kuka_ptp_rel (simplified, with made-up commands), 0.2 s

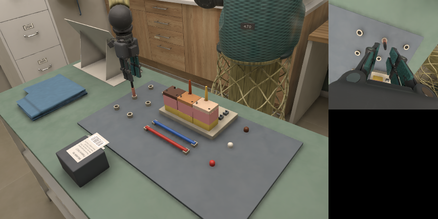R joints 155 34 1 124 -52 -41 -44, 585 -375 137, -1 1 -100, -96 30 1, 29. Torso joints 647. Base. Camera 1342 215 618, -70 -42 -58, -45 89 -10

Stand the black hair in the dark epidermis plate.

PTP_REL {A1 -1.93, A2 -0.47, A3 -0.39, A4 0.03, A5 -0.96, A6 2.17, A7 0.67}
